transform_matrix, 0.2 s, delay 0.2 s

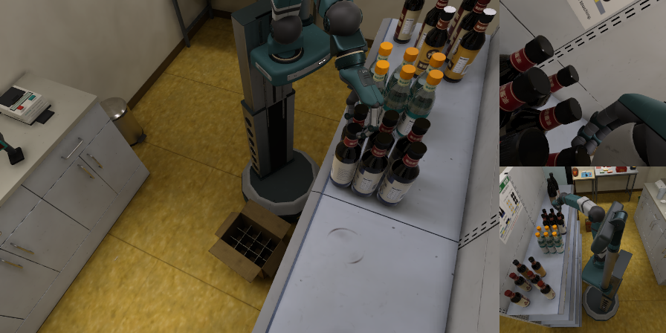R 604 -187 1501, 16 -32 -93, 99 2 16, 25, tips 16 28 124, 22 66 125, 5 70 125. Base. Camera 900 -599 2104, -49 21 -85, 53 84 -10
matrix: 0.031 0.987 0.156 0.604 0.946 0.021 -0.325 -0.187 -0.324 0.158 -0.933 1.501; gripper: 0.025; thumb: 0.016 0.028 0.124; index: 0.022 0.066 0.125; middle: 0.005 0.070 0.125
base: 0.000 0.000 0.000

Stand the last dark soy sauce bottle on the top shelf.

matrix: 0.031 0.987 0.156 0.602 0.946 0.022 -0.324 -0.186 -0.324 0.158 -0.933 1.497; gripper: 0.010; thumb: 0.018 0.057 0.113; index: 0.020 0.047 0.118; middle: 0.004 0.062 0.122
